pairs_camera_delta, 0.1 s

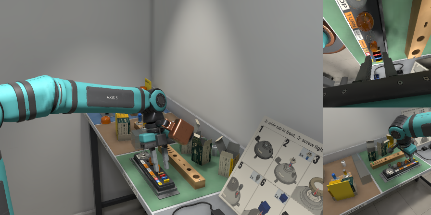R -1 202 1054, 15 99 1, 90 -14 41, 26. Camera 636, 2 -93 -36

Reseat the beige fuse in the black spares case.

position x=-2 y=+14 z=+8 rotation rx=+0.3 ry=+0.0 rz=+0.2
